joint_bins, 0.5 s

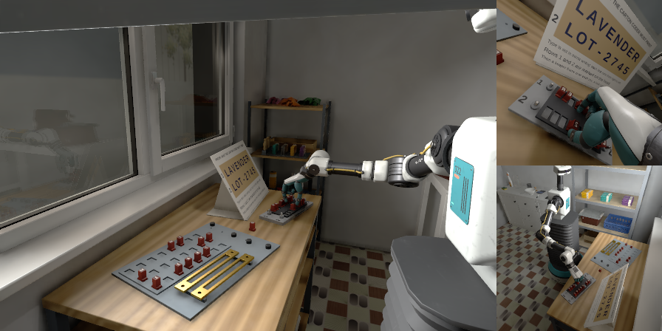R joints 8 65 78 55 -51 15, 457 -657 67, 2 -1 -100, 92 -38 2, 24, tips 15 19 124, 15 72 126, 7 44 72, -10 40 64, -21 39 58. Torso joints 287. Base. Camera 346 625 544, 22 -94 -25, -97 -24 2

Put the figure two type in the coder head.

179 64 148 56 67 138 61 128 129 128 128 128 128 128 128 129 128 128 129 128 128 129 128 128 128 128
